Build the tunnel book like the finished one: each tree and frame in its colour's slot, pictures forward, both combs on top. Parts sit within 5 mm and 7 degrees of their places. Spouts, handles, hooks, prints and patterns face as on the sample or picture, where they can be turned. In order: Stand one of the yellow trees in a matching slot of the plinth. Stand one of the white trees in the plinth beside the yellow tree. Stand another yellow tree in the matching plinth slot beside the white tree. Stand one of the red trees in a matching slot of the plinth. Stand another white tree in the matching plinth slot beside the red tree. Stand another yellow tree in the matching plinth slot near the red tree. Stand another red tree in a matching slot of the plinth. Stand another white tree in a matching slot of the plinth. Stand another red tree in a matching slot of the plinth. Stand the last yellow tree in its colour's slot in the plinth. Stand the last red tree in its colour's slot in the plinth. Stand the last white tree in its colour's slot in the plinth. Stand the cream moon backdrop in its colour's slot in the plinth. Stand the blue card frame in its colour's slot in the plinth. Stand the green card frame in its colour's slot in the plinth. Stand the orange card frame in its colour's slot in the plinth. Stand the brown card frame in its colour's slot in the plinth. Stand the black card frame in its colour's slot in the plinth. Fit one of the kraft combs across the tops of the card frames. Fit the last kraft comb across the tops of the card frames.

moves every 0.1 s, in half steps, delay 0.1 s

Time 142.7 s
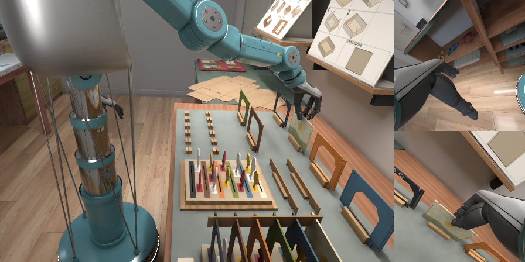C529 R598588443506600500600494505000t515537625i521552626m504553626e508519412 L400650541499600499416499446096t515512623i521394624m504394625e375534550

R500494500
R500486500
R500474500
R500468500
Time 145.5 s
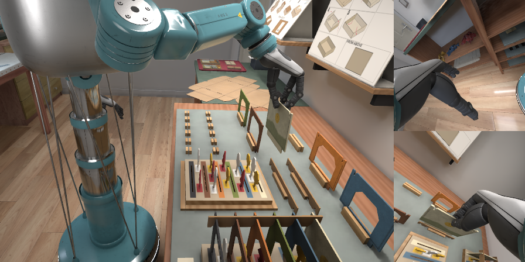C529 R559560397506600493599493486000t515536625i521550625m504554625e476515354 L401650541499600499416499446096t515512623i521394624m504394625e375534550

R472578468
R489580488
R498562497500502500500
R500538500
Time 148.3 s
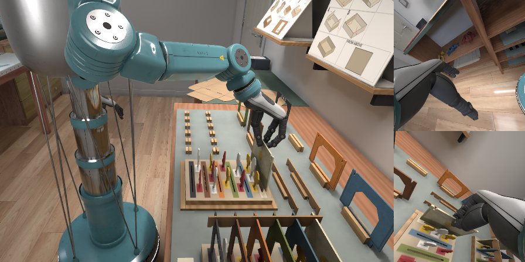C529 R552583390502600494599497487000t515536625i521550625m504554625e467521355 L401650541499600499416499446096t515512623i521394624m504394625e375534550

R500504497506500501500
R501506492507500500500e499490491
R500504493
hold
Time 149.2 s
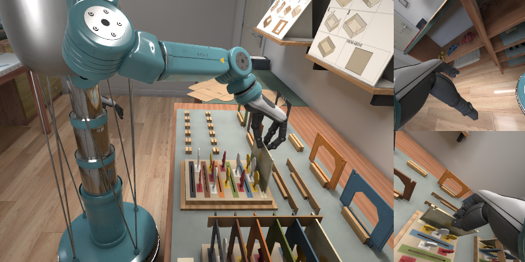C529 R552583389502600497599498487000t515536625i521550625m504554625e466520354 L401650541499600499416499446096t515512623i521394624m504394625e375534550

R500482500
R500482500
R500488500
hold
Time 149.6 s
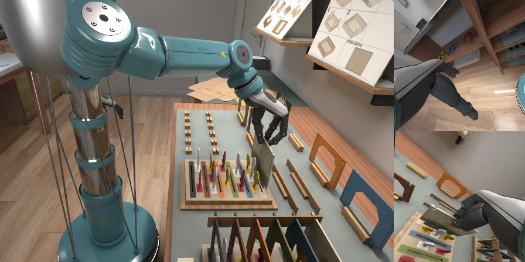C529 R552580389502600497599498487000t515536625i521550625m504554625e467518353 L401650541499600499416499446096t515512623i521394624m504394625e375534550

hold
hold
hold
R500500500496500501500
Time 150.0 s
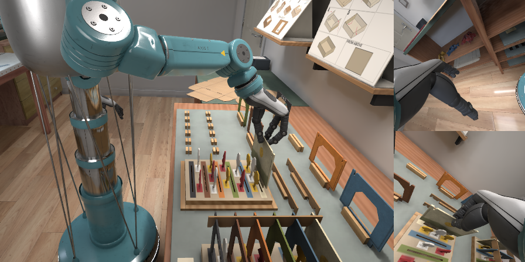C529 R552580389502600497599498487000t515536625i521550625m504554625e467518353 L401650541499600499416499446096t515512623i521394624m504394625e375534550

R501498502493500500500
hold
hold
hold
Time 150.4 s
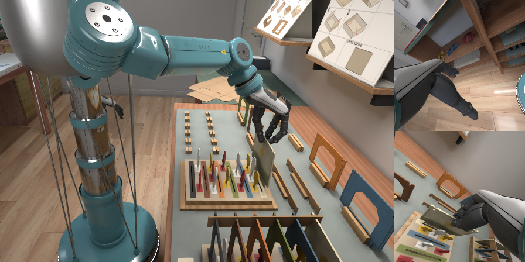C529 R552579389502600494599497487000t515536625i521550625m504554625e467518354 L401650541499600499416499446096t515512623i521394624m504394625e375534550

hold
R499502498
R499504498498500501500
R500506500
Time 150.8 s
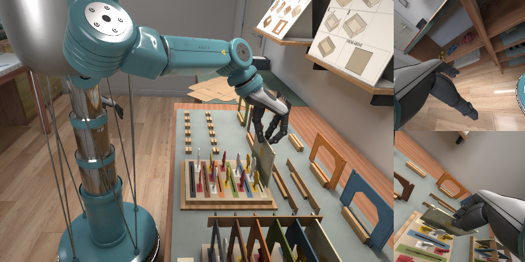C529 R552580389502600494599497487000t515536625i521550625m504554625e467518354 L401650541499600499416499446096t515512623i521394624m504394625e375534550

R500508500
R500508500
R500506500
R500506500
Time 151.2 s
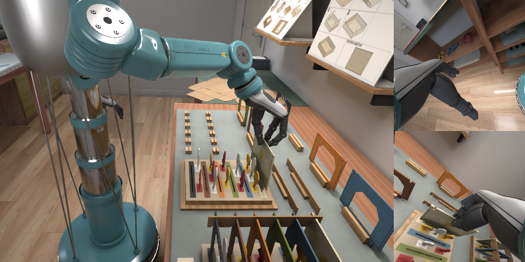C529 R552581389501600493599498487000t515536625i521550625m504554625e467519354 L401650541499600499416499446096t515512623i521394624m504394625e375534550

R501508502
R501506504
R499504506
R499504506
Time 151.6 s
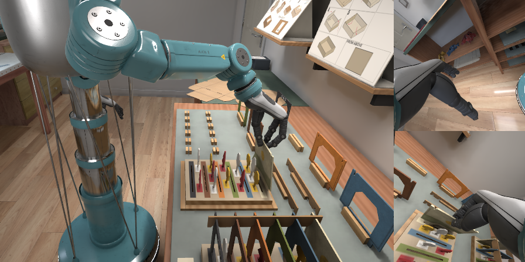C529 R552582390501600493599498487000t515536625i521550625m504553624e467520355 L401650541499600499416499446096t515512623i521394624m504394625e375534550

hold
R500506497504500499500
R500508493507500500500
R499508491506500501500
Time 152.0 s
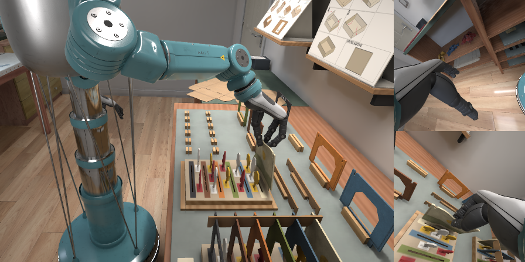C529 R552583390502600495599497487000t515536625i521550625m504553624e467520355 L400650541499600499416499446096t515512623i521394624m504394625e375534550

hold
R499506498
hold
hold
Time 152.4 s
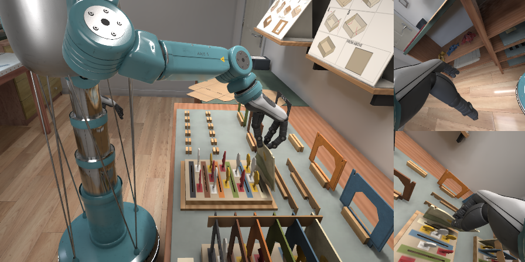C529 R552583389502600497599498487000t514536625i521549625m504553624e467519354 L401650541499600499416499446096t515512623i521394624m504394625e375534550

R499496498
R500490500
R500484500
R498482501
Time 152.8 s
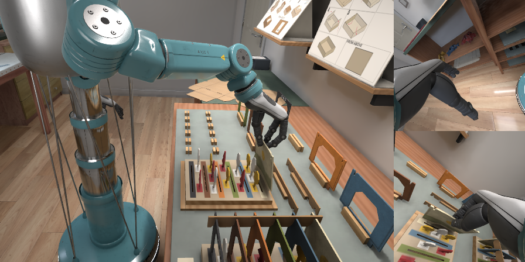C529 R552582389502600497599498487000t515536625i521550625m504553624e467519354 L401650541499600499416499446096t515512623i521394624m504394625e375534550

R500488500
hold
hold
hold
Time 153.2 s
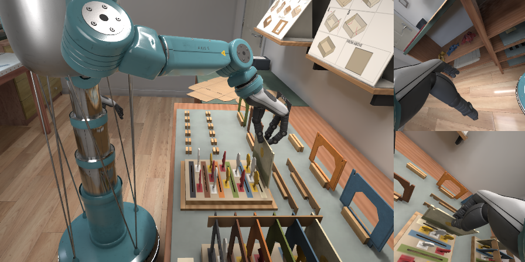C529 R552580389502600497599498487000t515536625i521550625m504553624e467518353 L401650541499600499416499446096t515512623i521394624m504394625e375534550

hold
R501500502499500506500
R503498500498498511500
hold
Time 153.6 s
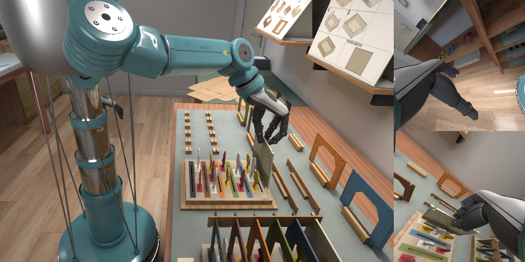C529 R552580389499600497599501487000t515536625i521550625m504553624e468518353 L400650541499600499416499446096t515512623i521394624m504394625e375534550

hold
hold
hold
R500504500
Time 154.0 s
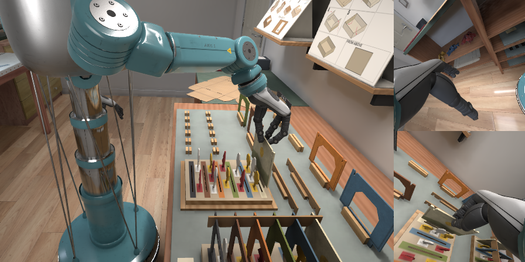C529 R552579389497600496599503488000t515536625i521550625m504553624e470517353 L400650541499600499416499446096t515512623i521394624m504394625e375534550

R500506500
R500506500
R500506500
R500508500
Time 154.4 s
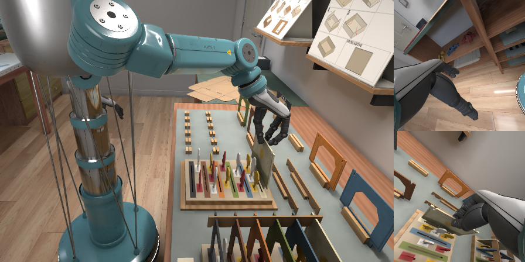C529 R552580389497600496599503488000t515536625i521550625m504553624e469517353 L401650541499600499416499446096t515512623i521394624m504394625e375534550

R500508500
R500506500
R500506500
R500506503
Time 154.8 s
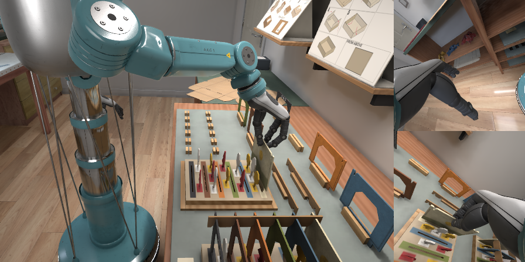C529 R552582389497600496599503488000t515536625i521550625m504553624e469518354 L401650541499600499416499446096t515512623i521394624m504394625e375534550

R499504506
R499502506
R500502503
R500506497503500500500
